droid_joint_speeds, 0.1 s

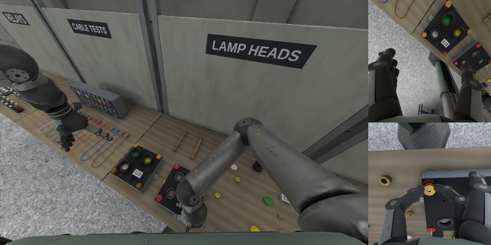R joints 73 3 -123 126 -72 -33 147, 200 -36 82, -1 0 -100, 41 91 0, 17, tips 0 -19 144, 23 82 144, 0 15 145, -23 86 142. L joints 149 63 -142 121 -81 22 -122, 424 381 390, -1 0 -100, 17 -98 0, 126, tips 0 76 145, 23 -74 147, 0 -74 147, -23 -74 147. Torso joints 923. Base. Camera 134 2 800, 69 -1 -72, -1 -100 0

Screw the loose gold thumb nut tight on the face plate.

[0.02, 0.01, 0.02, 0.04, -0.02, 0.02, 0.03, 0.98, 0.000, -0.130, 0.070, 0.000, 0.016, -0.003, 0.000, 0.190, 0.120, 0.000, -0.027, 0.015, 0.00, 0.00, 0.00, 0.00, 0.00, 0.00, 0.00, 0.00, 0.000, 0.000, 0.000, 0.000, 0.000, 0.000, 0.000, 0.000, 0.000, 0.000, 0.000, 0.000, 0.000, 0.000, 0.000, 0.00]
